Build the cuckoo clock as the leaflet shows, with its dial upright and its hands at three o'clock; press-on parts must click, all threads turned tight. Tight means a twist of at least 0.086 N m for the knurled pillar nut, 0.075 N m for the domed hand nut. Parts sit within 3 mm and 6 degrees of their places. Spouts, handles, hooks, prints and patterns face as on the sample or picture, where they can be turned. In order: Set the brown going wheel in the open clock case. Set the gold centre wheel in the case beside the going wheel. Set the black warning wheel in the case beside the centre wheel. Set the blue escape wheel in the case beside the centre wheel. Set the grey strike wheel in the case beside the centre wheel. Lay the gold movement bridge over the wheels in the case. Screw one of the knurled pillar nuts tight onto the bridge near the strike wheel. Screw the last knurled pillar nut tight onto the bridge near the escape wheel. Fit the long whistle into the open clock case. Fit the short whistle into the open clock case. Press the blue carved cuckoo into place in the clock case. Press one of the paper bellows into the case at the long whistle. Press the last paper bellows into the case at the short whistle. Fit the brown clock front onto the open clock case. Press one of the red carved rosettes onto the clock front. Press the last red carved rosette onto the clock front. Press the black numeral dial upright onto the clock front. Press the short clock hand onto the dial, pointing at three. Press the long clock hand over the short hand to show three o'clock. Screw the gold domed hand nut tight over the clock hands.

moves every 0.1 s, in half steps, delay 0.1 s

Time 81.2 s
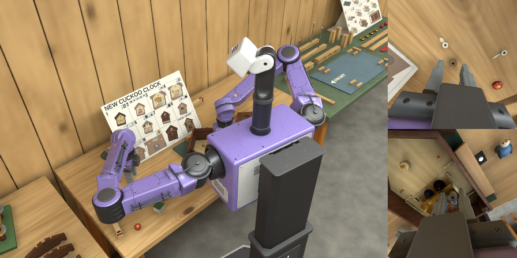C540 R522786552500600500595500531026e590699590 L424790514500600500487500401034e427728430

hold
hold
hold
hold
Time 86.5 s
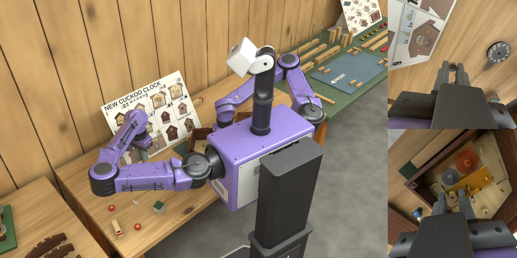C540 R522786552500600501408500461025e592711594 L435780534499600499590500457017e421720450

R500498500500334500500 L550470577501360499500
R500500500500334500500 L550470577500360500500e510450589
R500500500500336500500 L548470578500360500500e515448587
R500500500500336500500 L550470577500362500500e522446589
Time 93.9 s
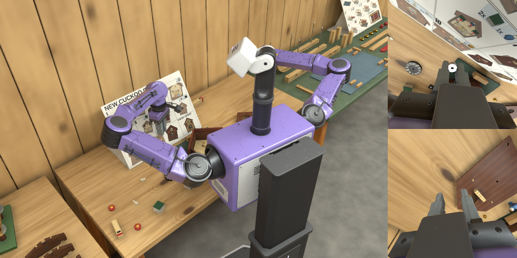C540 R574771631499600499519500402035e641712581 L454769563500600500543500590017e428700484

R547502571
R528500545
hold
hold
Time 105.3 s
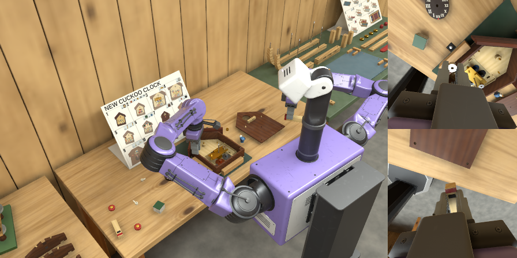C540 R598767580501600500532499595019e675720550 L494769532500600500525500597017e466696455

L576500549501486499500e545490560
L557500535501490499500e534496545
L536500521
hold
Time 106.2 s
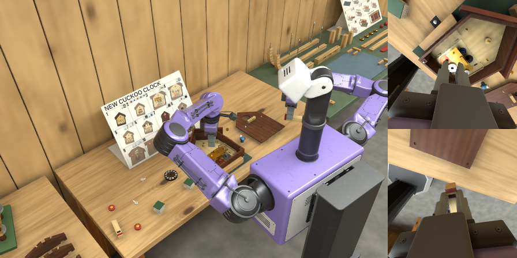C540 R597768580500600500532500595019e675719550 L508770541500600500515500599017e475695467

L494544505
L497556503
L499556501e497528514
L500548500e495524510
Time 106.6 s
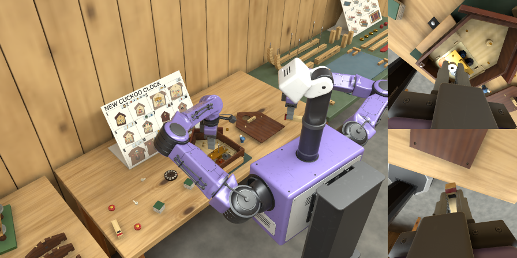C540 R597768580500600500532500595019e675719550 L508775542500600500515500599017e475697468

L500532500e496518507
Le498510504
hold
hold
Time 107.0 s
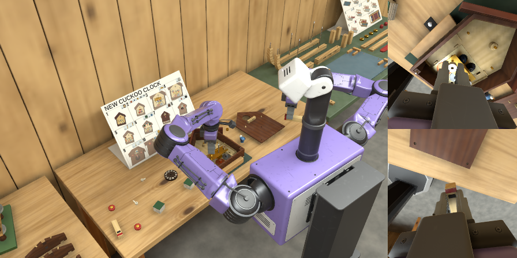C540 R597767580500600500532500595019e675719550 L508781542500600500515500599017e474700470

hold
hold
L499508499
L499516499
L499524499499500501500
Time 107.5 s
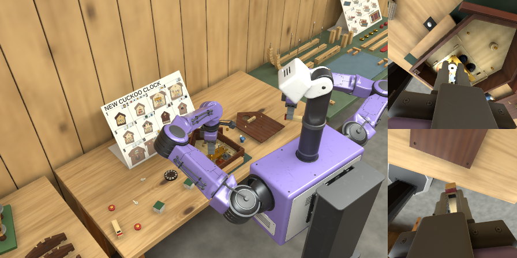C540 R598768580500600500532500595019e675720550 L508782542500600500515500599017e474700470

L500524500
L500518500
hold
hold
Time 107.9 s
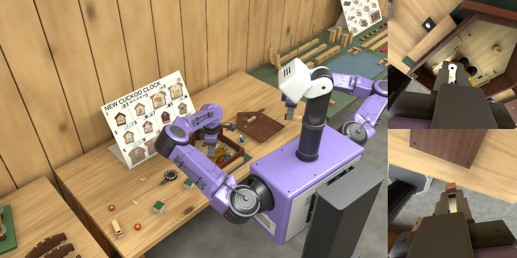C540 R597768580500600500532500595019e675720550 L508785542500600499515501599017e475701471

hold
L500504500500548500500e489520497
L500504500500596500500
L500504500500638500500e473550492
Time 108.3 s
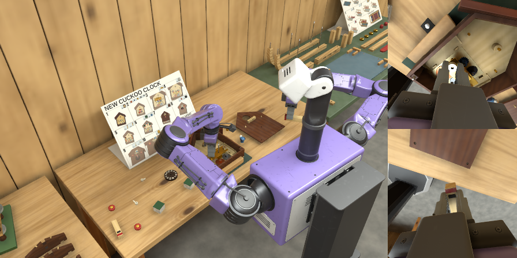C540 R598768580500600500532500595019e675720550 L508785542499600500523501597017e475702471

L499504499500656500500
L500504500500662500500e473558492
L500504500499666499500
L500504500499666499500e480558494
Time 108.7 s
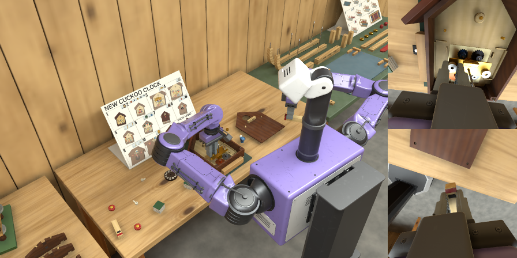C540 R597767580500600500532500595019e675720550 L508785542499600500585501553017e471708470

L500504500499668499500
L500504500500668500500e485556492
L500504500500668500500
L500504500500666500500e490552495
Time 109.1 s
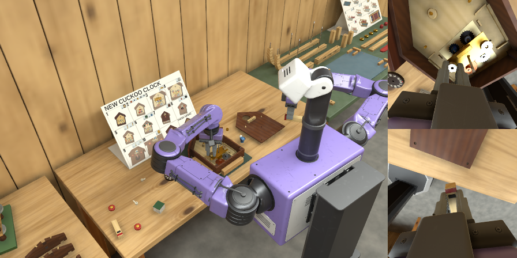C540 R598768580500600500532500595019e675720550 L507785542499600500595501470017e469716469

L500504500500666500500
Re500498500 L500504500500666500500e494554497
L500504500500668500500
L500504500500668500500e499552499
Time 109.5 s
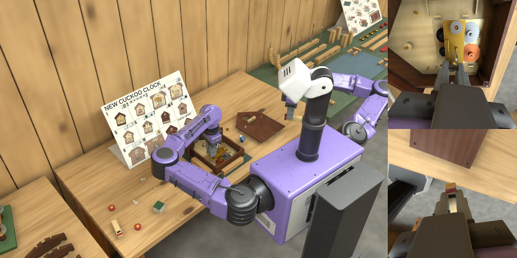C540 R598768580500600500532500595019e675720550 L507785542500600501540501408017e467723468

L500504500499668499500e500552497
L501504501499666499500
L501504501500666500500e504552499
L503504500500666500500
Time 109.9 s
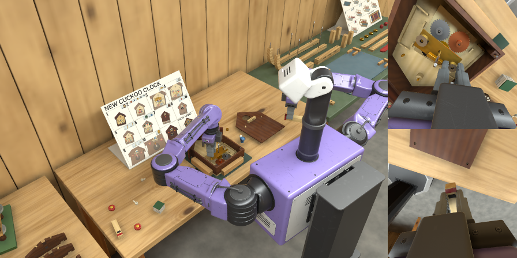C540 R598767580500600500532500595019e675719550 L507785542500600500456500410017e467730468

L501504499500668500500e507552499
L501504499500668500500
L501504499500668500500e510552499
L501504499499668499500
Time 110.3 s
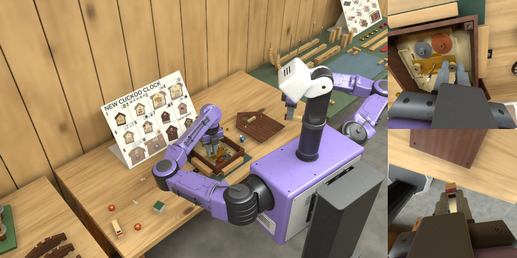C540 R597768580500600500532500595019e675719550 L507785542500600500403500474017e468737468

L501504499499666499500e514546503
L501504499499666499500e515548502
L501504499500658500500
L501504499500620500500
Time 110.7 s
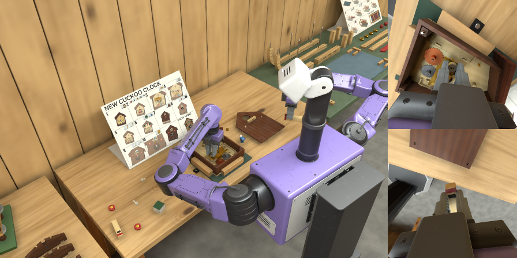C540 R598768580500600500532500595019e675719550 L508785542500600499417500556017e470743469

L500504500500574500500
hold
hold
hold
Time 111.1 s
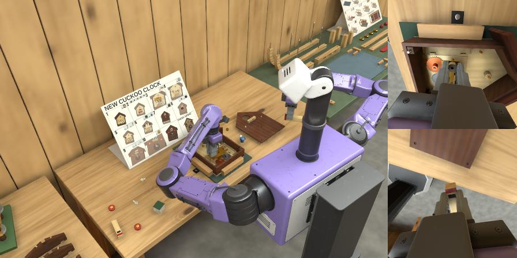C540 R598767580500600500532499595019e675719550 L508785542500600500447500585017e471747469

hold
L500502500500500500510
L500500500500492500509
L500500500500452500500e496492498
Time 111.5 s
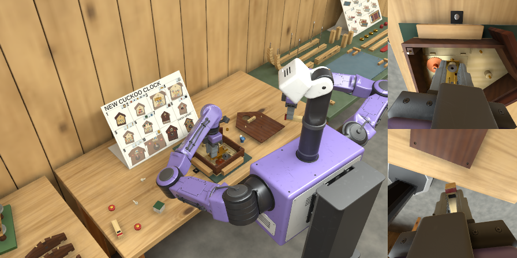C540 R598768580500600500532500595019e675719550 L508785542499600500448500585026e471747469

L499498499500406500500
L500498497500366500500e489466500
L499498499500346500500
L499500499500340500500e489460500
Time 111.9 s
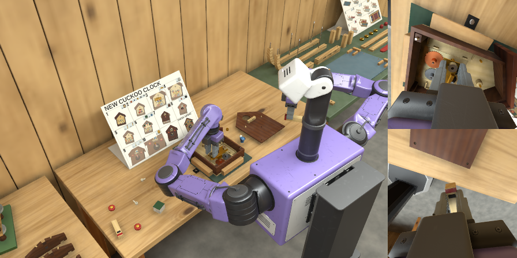C540 R598767580500600500532500595019e675720550 L508785542500600499416500554026e470744469

L499500499500336500500
L500500500500336500500e492462500
L500498500500336500500
L500498500500336500500e493460498
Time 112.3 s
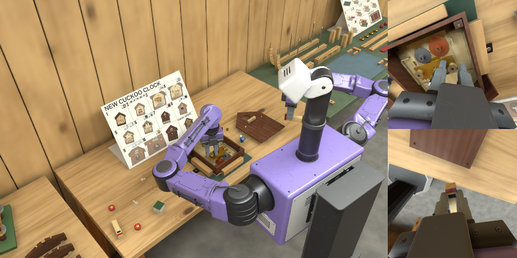C540 R597768580500600500532500595019e675720550 L508785542500600499404500472026e468738468

L500500500500334500500
L500500500500334500500e494462497
L500500500500334500500
L500500500500336500500e497460500
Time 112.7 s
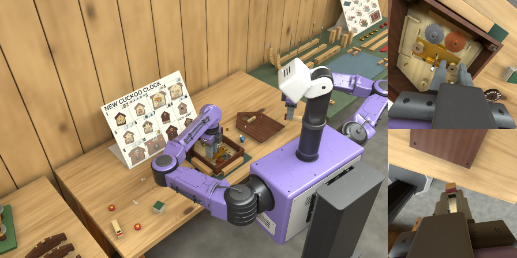C540 R597768580500600500532500595019e675719550 L508785542501600500458500409026e467731468

L500500500500336500500
L500500500500336500500e503454503
L500498500500336500500e503454500
L499498499500336500500
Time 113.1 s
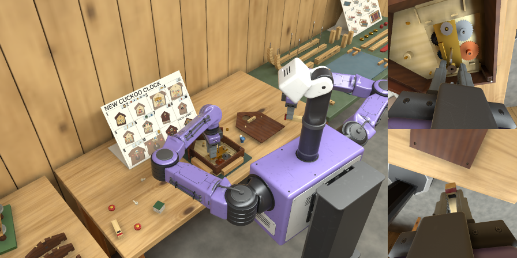C540 R597768580500600500532500595019e675719550 L508785542500600500541500409026e467725468

L499498499500334500500e506454500
L499498499500334500500
L500500500500334500500e511458506
L500500500500336500500
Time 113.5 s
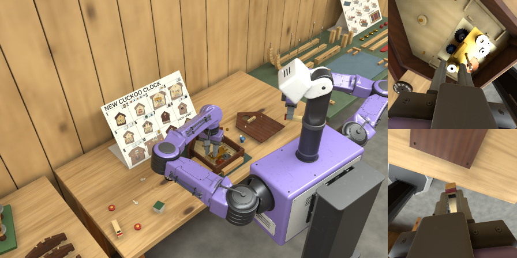C540 R597767580500600500532500595019e675720550 L508785542500600501596500471026e468717469

L499500501500344500500e514458506
L500500500500382500500
L499500499500428500474
L499500499
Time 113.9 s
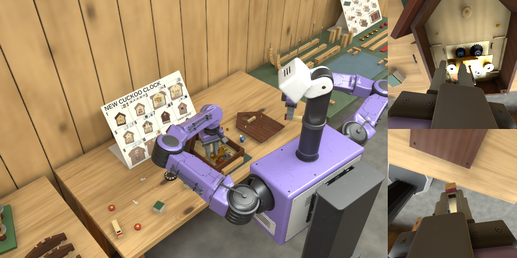C540 R598768580500600500532500595019e675719550 L508785542499600500589500545026e470711470

hold
hold
hold
hold
L500498500500548500500
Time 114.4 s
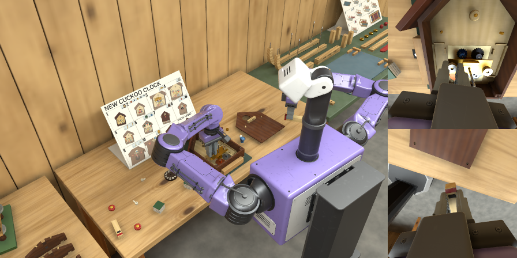C540 R598768580500600500532500595019e675719550 L508785542499600500585500553017e471709470

L500500500500596500500e489532497
L500500500500638500500
L500500500499656499500e486554497
L500500500499662499500
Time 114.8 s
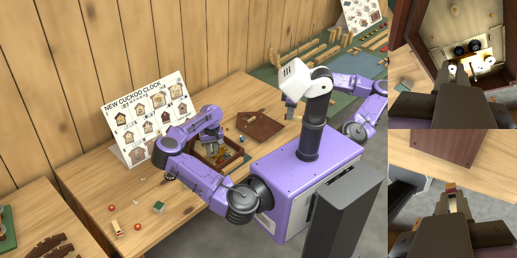C540 R597768580500600500532500595019e675719550 L508785542499600501600501510017e470712469

L500500500500664500500e490554498
L500500500500664500500
L500500500500664500500e492548494
L500500500500664500500e494548497
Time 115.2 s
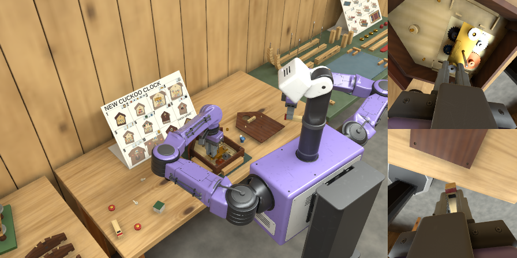C540 R597767580500600500532500595019e675719550 L508785542500600500573500432017e468720469

L500500500500660500500
L500500500500634500500e499538499
L500500500500602500500
L500500500500576500500
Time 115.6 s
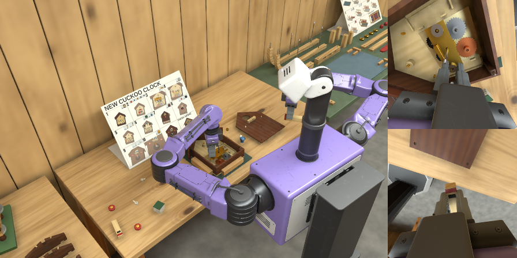C540 R597767580500600500532500595019e675719550 L508785542500600500503500400017e467726468

L500498500500562500500e501518501
L500498500499558499500
L500498500499560499500
L500500500500586500500e501526499
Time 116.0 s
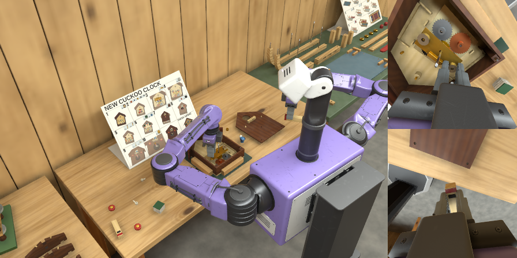C540 R597768580500600500532500595019e675720550 L508785542500600500469500405017e467729468

L501500499500618500500
L501500499500644500500e504542499
L501500499500652500500
L501500499500630500500e507538502
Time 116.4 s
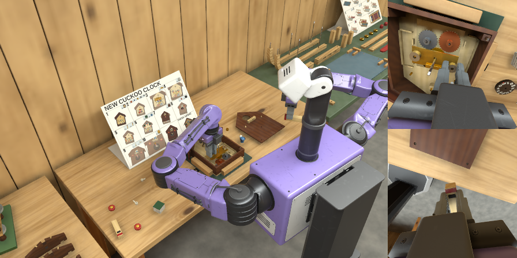C540 R597768580501600500532500595019e675719550 L507785542500600500421500438017e468733468

L501500499500600500500
L501498499500576500500
L501498499500562500500
L501500499500558500500e503520497
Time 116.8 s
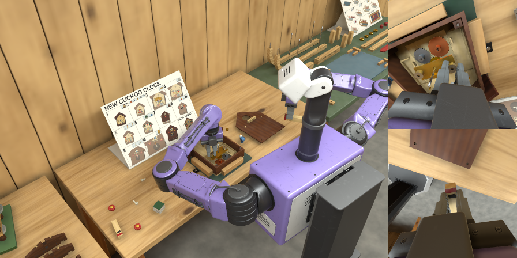C540 R597768580500600500532500595019e675719550 L507786542500600500401500488017e468738468

L501500499500560500500
L501498499500586500500
L501498499500616500500e510532502
L501500499499644499500
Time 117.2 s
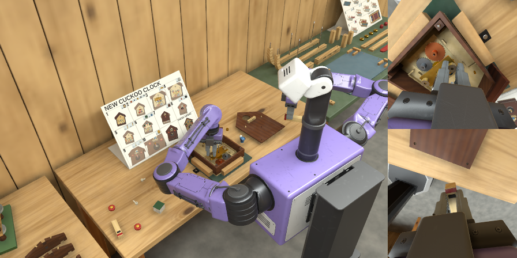C540 R597768580500600500532500595019e675719550 L507786542500600500403500524017e469741468

L500500500499650499500e515544502
L500500500499616499500
hold
hold
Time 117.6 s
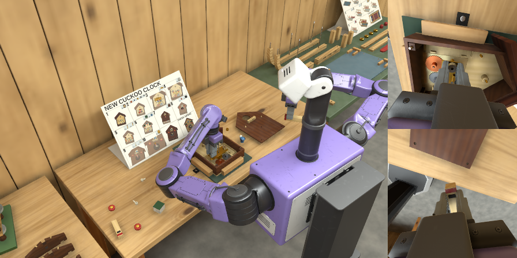C540 R597768580500600500532500595019e675720550 L508786542499600500441500581017e471746469

L500498500500510500500
hold
hold
L500498500500500500510
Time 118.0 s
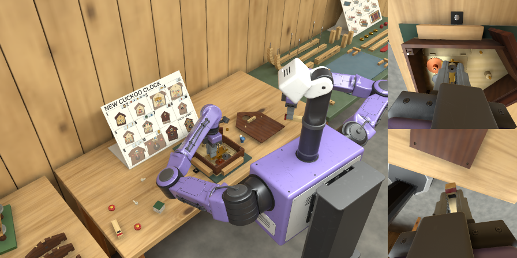C540 R597768580500600500532500595019e675720550 L508786542500600499448500585017e471747469

L500498500500500500509
L500500500
hold
L500502500500492500500
L501500499500452500500e496490498
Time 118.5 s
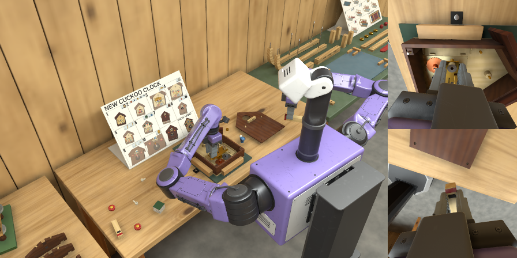C540 R597768580500600500532500595019e675720550 L507785542500600499448500585026e471747469

L501498499500406500500
L501498499500366500500e487466498
L500498500500346500500
L497500500500338500500e487460498
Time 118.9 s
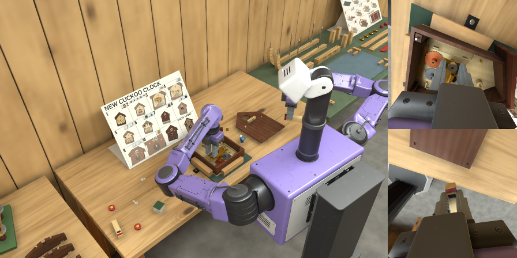C540 R597768580500600500532500595019e675719550 L508785542500600499416500554026e470744469

L499500501500336500500
L500500500500336500500e490458498
L500500500500336500500
L500498500500336500500e493460498
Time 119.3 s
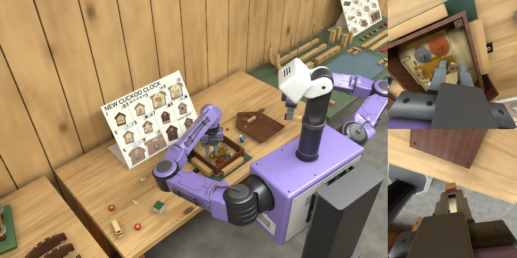C540 R597768580500600500532500595019e675719550 L508785542500600499404500472026e468738469

L499498499500336500500
L499498499500336500500e494462497
L499500499500334500500
L500500500500334500500e497460503
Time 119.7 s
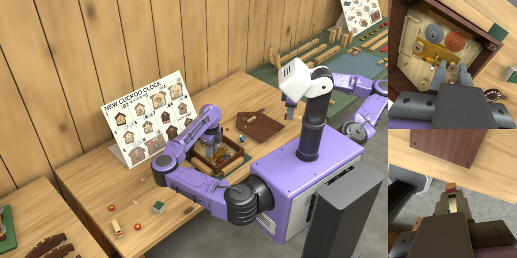C540 R597768580500600500532500595019e675719550 L508785542501600500458500409026e467731468

L500500500500334500500
L500500500500336500500e503456503
L500500500500336500500e505454506
L500498500500336500500e506456503
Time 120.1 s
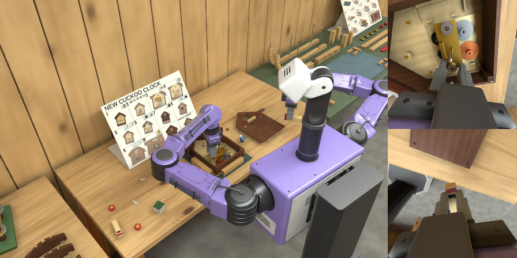C540 R598768580500600500532500595019e675719550 L508785542500600501541500409026e467725468

L500498500500336500500
L500500500500334500500e510454505
L500500500500334500500
L499500499500334500500e513454505
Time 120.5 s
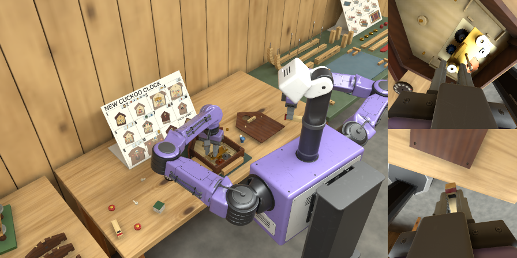C540 R597768580501600500532500595019e675719550 L508785542500600501596501471026e468717469

L499498499500344500500
L499498499500384500500
L499498499500430500474
L500500500
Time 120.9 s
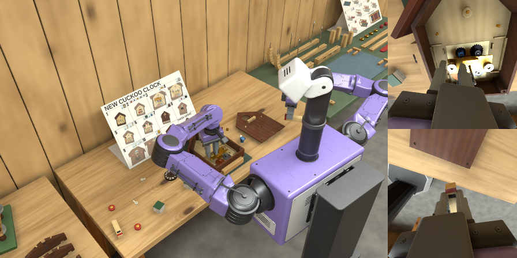C540 R597768580500600500532500595019e675719550 L508785542499600500589501545026e470710470

L500500500
hold
hold
hold
L500500500500546500500e492522497
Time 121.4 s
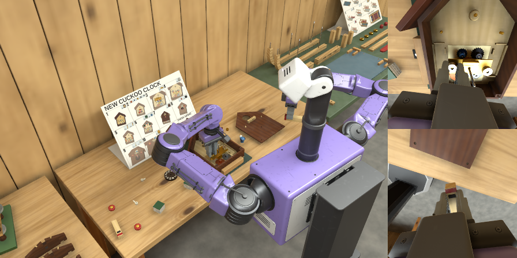C540 R597768580500600500532500595019e675719550 L508785542499600500585501552017e471709470

L500500500500594500500
L500500500499634499500e485548495
L500500500499648499500
L500500500499628499500e489544497
